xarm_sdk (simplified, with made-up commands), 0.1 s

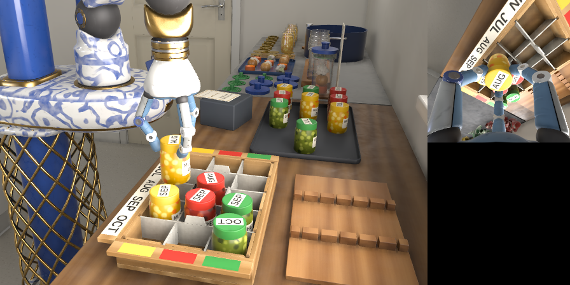R 386 -378 140, 1 0 -100, 98 20 1, 42, tips 0 -30 146, 26 14 147, -25 15 146. Base. Camera 612 -1012 427, -22 89 -39, 97 24 0
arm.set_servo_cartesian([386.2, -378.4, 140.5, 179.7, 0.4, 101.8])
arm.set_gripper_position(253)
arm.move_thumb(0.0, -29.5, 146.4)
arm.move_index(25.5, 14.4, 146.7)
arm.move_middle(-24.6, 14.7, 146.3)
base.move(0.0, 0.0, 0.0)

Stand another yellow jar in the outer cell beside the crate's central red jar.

arm.set_servo_cartesian([387.2, -378.2, 132.3, 179.7, 0.3, 102.3])
arm.set_gripper_position(165)
arm.move_thumb(0.0, -11.8, 140.0)
arm.move_index(3.5, 1.6, 136.3)
arm.move_middle(-5.3, 3.4, 137.1)
base.move(0.0, -0.1, 0.0)
